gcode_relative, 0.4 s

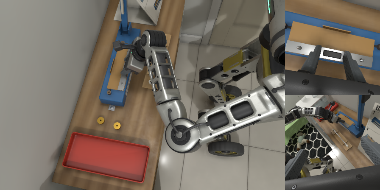R 303 -308 406, 33 79 -52, 83 -50 -23, 110. L 510 64 74, 51 -5 -86, -9 -100 0, 45. Base. Camera 351 489 847, 10 -38 -92, -99 -11 -6

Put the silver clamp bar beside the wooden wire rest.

T2 G91 G1 X0.0 Y0.0 Z3.4 A0.0 B0.0 C0.0 S31.7
